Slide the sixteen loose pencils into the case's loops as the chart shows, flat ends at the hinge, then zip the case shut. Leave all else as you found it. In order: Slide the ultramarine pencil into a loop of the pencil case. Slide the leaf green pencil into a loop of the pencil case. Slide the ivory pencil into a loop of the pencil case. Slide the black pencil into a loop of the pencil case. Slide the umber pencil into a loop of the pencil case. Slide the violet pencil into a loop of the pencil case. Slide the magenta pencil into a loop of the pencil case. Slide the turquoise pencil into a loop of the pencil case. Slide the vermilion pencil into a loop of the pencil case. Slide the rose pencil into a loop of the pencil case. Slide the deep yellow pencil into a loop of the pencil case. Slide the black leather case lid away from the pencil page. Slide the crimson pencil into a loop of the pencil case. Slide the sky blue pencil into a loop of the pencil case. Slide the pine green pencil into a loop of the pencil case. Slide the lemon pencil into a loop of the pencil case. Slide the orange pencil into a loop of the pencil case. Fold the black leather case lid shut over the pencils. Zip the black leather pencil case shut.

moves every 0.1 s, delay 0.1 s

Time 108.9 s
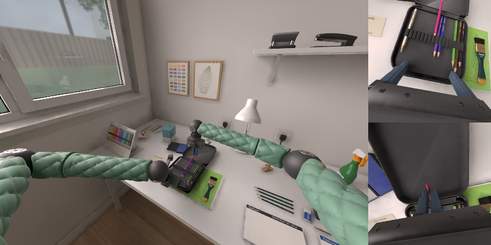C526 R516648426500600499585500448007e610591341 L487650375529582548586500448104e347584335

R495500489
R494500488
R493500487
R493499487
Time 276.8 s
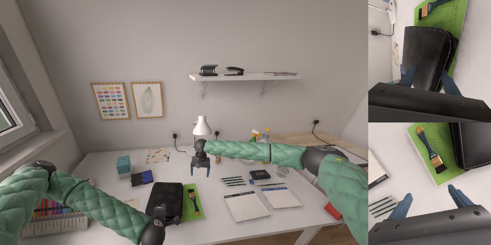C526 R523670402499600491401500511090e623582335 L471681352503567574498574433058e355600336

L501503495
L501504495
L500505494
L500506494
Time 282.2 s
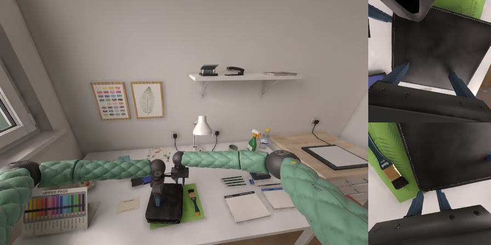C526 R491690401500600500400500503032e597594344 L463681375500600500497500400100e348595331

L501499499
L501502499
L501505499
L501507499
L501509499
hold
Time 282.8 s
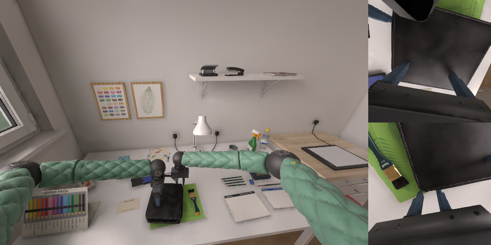C526 R491690402500600500400500503032e597594345 L463682375500600499497499400100e349596332

L500510499
hold
hold
R505498498500502500500
R508498497500505500500 L501511499501500500500
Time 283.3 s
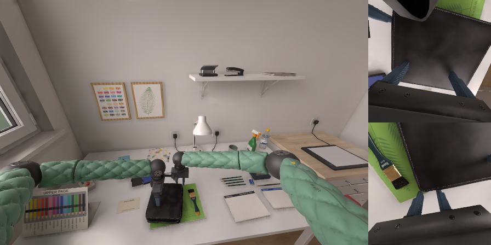C526 R491690402500600500400500503032e596594345 L463681376500600499497499400100e348596332

R510499496500512500500
R510499494500520500500
R510499493500523500500 L500510499
R509499493500523500500e505504497
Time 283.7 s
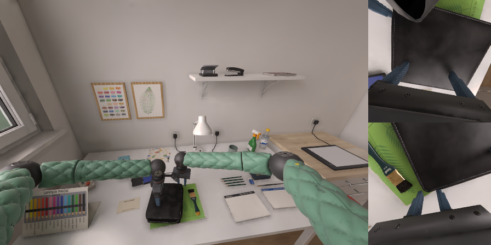C526 R494690401500600500402500521032e600595344 L463681376500600499497499400100e349596333

R508499492500524500500
R507498491500524500500
R507499490500524500500
R506498491500524500500
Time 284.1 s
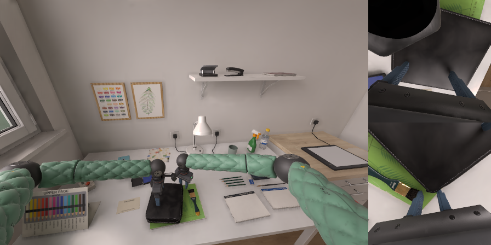C526 R497690398500600500415500553032e604597342 L463682376500600499497499400100e348596332

R504498490500523500500
R504499490499523500500e502505498
R503499489499524500500
R502499489500524500500
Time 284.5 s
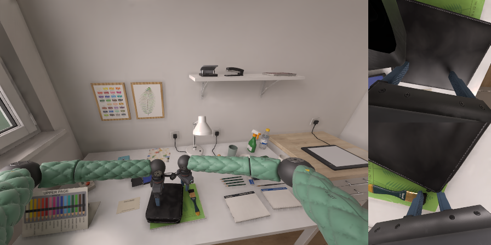C526 R499690394500600500439500579032e607599340 L462682376500600499497499400100e348596332

R501499488500524500500
R501499489500523500500
R499498489500524500500
R499499489500524500500
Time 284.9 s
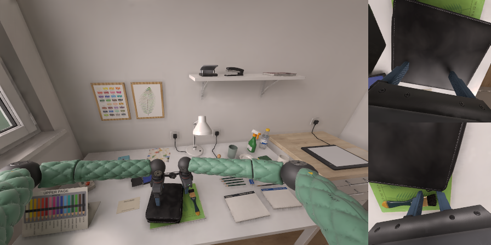C526 R499690390500600500470500596032e610602338 L462681376500600499496499400100e348596332

R498499489499520500500e498505499
R498499488499516500500e498504499
R499498485500509500500
R500499480
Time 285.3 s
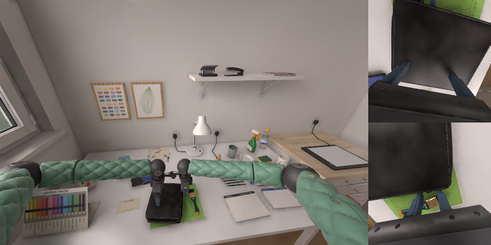C526 R498690385500600500501500600032e611604337 L462682376500600499496499400100e348596332

R500499475
R500499472
R500499471
R500499472
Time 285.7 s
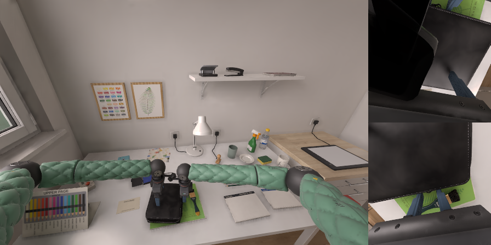C526 R498690376500600500503500600032e614606334 L462682376500600499496499400100e348596332

R499500472500500503500
R499500471500500506500e514508490 L500511498
R500500470499500509500e518508487
R500500471499500510500e521511483
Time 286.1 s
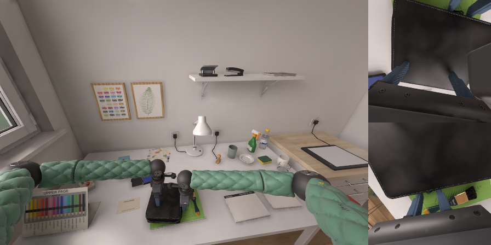C526 R498690364496600501503500600032e619608331 L462682376500600499496499400100e348596332

R500500473500500510500
R500500476500500509500
R500499486500500506500
hold
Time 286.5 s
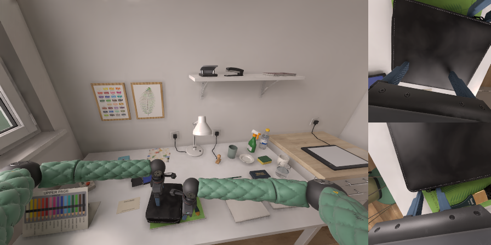C526 R497691353482598500503500600032e627613324 L462682376500600499496499400100e348596333

R500499499
hold
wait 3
R501500500
hold
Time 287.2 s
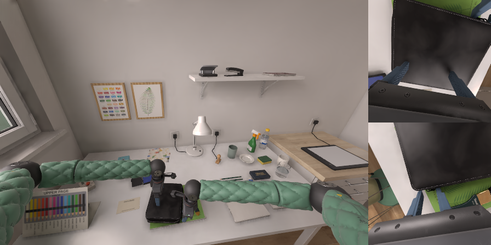C526 R497691352480598500503500600032e628613323 L462682376500600499496499400100e348596333

hold
R500499499
hold
R500499496500503500500
R499499491500509501500
R497499487500516501500
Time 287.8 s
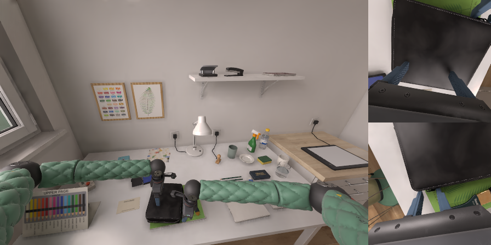C526 R497691352480598501505500600032e628614323 L462682376500600499496499400100e348596333

R495499487500521500500
R493499489500523500500
R492499489500524500500
R492500490500524500500e491516497
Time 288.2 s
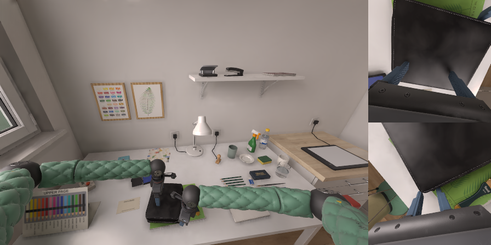C526 R495691347480598506533500594032e628620320 L462682376500600499496499400100e348596333

R491500490500524500500
R490499491500524500500
R489499492500524500500
R489499494500523500500
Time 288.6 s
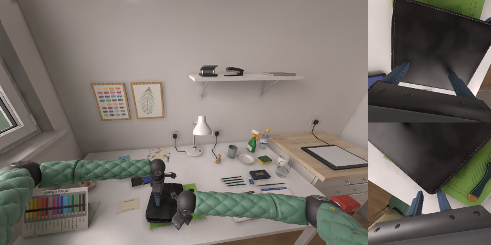C526 R491691343484598513564500577032e623627318 L462682376500600499496499400100e348596333

R487499494500523500500
R485499495500524500500
R485499496500524500500
R486499498501523500500e479517498
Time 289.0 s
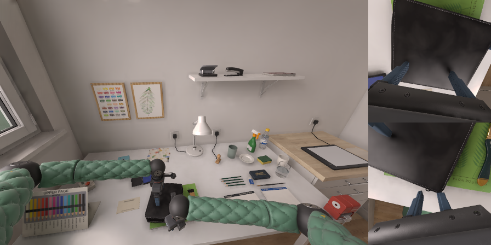C526 R486691341490598517587500549032e616637316 L462682376500600499496499400100e348596333

R487499499501523500500e478516499
R488499500500524501500e477518497
R488499501500524501500
R487499501500519500500
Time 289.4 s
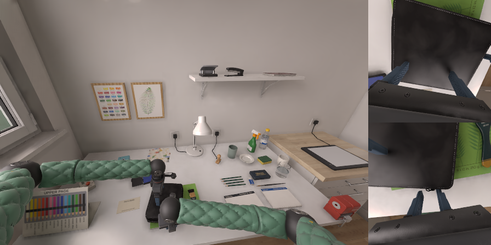C526 R481691341496598520599500516032e607644315 L462682376500600499496499400100e348596333

R485499502500511500500
R482499501500504500500
R479499500
R480499500
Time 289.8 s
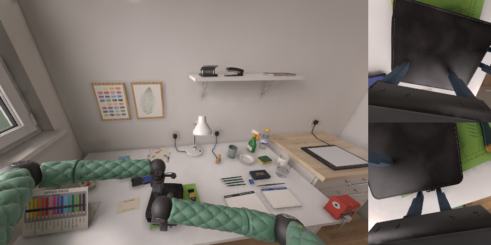C526 R474691342500598520600500497032e598649315 L463682376500600499496499400100e349596333

R484499499e484500506
R492496498
R498491495
R502483492
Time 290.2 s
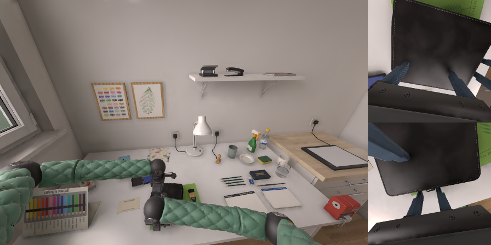C526 R468690342501598521600500497032e591650317 L463682376500600499496499400100e349596333

R503475492
R502473493
R501479495
R500486497
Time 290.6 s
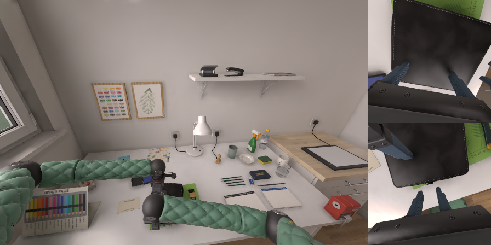C526 R468682339500598521600500497032e591649318 L463682376500600499496499400100e349596333

R501494499
R501497499e500496503
R501499499
hold
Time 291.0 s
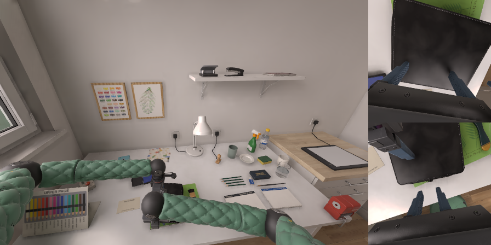C526 R468678339500598520600500498032e591647319 L463682376500600499496499400100e349596333

R501495499500500500540 L500506498501498500476
R501486500500500500540 L500499498
R505478502500497500540 L498489495501496500500
R512475504499491500540 L494479490501491499500
